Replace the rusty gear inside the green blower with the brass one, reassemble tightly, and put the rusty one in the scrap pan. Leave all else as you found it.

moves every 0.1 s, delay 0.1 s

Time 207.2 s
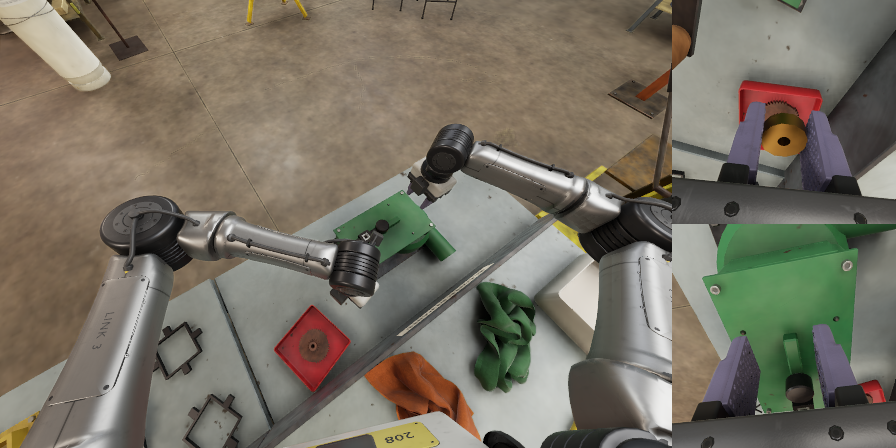C565 R557631334500600500556500417044e623585285 L507633273500600500573500432030e426582284

R518500512 L515483541500508500500
R509500505 L515498543500509500500
L516510545501509500500
L516518543501508500500
L514520539501508500500
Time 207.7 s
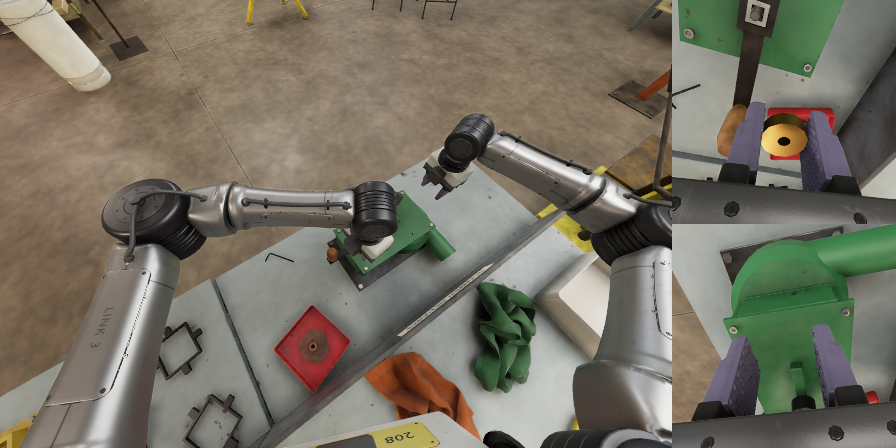C565 R566631340500600500556500417044e625584283 L514626295500600499563500422030e433576286

L510517529501506500500
L506511518500504500500
L503505509
L501502503
hold
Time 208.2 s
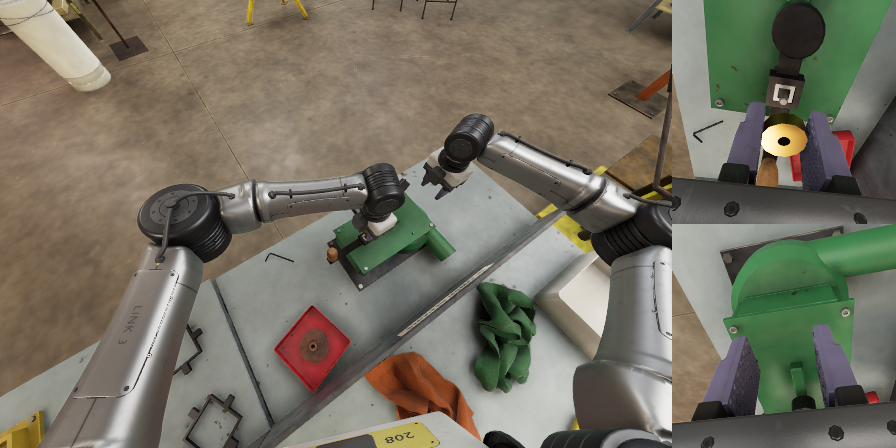C565 R566631340500600500555500417044e625584283 L519633309500600499555500417030e441580286

hold
L499503500500500500490
L500508500
L500514500
L500517499
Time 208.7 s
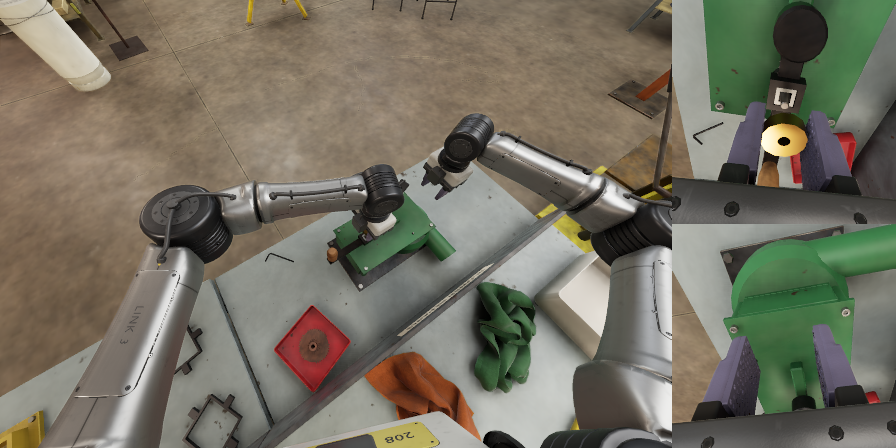C565 R566631340500600500556500417044e625584283 L519635309500600499555500417029e441581286

L500515499
L500510500
L500506501
L500504500
hold
